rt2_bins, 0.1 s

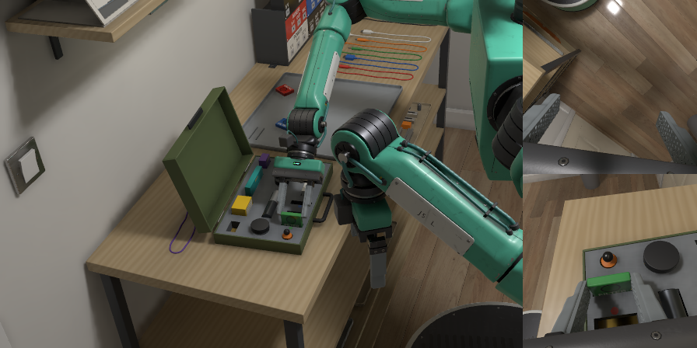R 533 54 62, 11 75 -65, 99 -14 0, 47. L 342 491 343, -1 0 -100, -30 96 0, 110. Base. Camera 295 1333 1118, 19 -79 -59, -98 -16 -10

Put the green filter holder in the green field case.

0 128 128 126 128 128 128 169 128 128 128 128 128 128 0 128 128 128
